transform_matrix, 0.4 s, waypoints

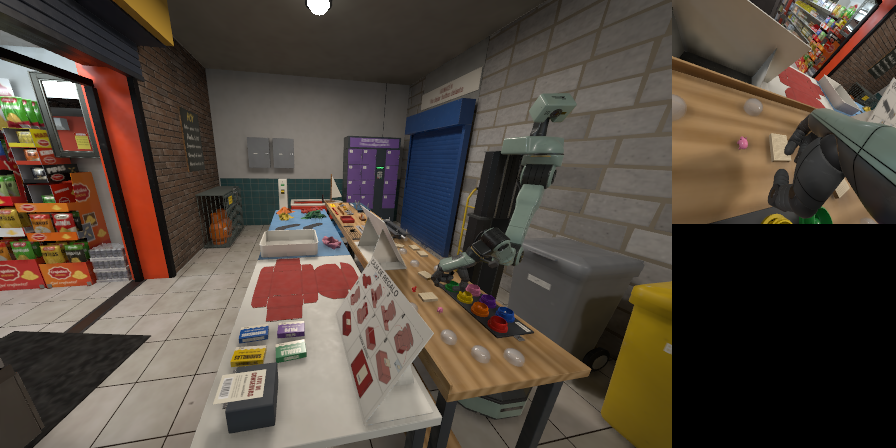R 322 -555 62, 0 0 -100, -52 -86 0, 15, tips 22 32 129, 23 80 131, 8 52 90, -13 48 80. Base. Camera 1046 -1124 565, -95 14 -28, 14 99 2
matrix: 0.857 -0.515 0.001 0.322 -0.515 -0.857 0.000 -0.555 0.000 -0.001 -1.000 0.062; gripper: 0.015; thumb: 0.022 0.032 0.129; index: 0.023 0.080 0.131; middle: 0.008 0.052 0.090; ring: -0.013 0.048 0.080
base: 0.000 0.000 0.000

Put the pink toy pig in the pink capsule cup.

matrix: 0.535 -0.845 -0.001 0.371 -0.845 -0.535 0.000 -0.600 0.000 0.000 -1.000 0.062; thumb: 0.023 0.033 0.129; ring: -0.014 0.048 0.080
